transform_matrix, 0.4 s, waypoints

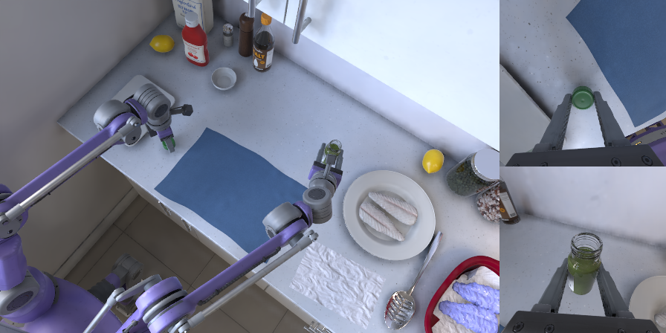R 749 -319 93, 85 23 -47, 26 -96 0, 42. L 501 100 32, 0 0 -100, -47 -88 0, 38. Camera 225 -373 1108, 31 20 -93, 59 -81 3
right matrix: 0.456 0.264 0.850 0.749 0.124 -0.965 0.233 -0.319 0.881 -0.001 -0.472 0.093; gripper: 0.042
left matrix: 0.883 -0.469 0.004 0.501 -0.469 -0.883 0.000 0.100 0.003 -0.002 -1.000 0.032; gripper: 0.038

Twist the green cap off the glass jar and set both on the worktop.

right matrix: 0.452 0.261 0.853 0.789 0.124 -0.965 0.230 -0.363 0.883 0.002 -0.468 0.051; gripper: 0.032
left matrix: 0.882 -0.471 0.003 0.500 -0.471 -0.882 0.002 0.100 0.002 -0.003 -1.000 0.032; gripper: 0.028
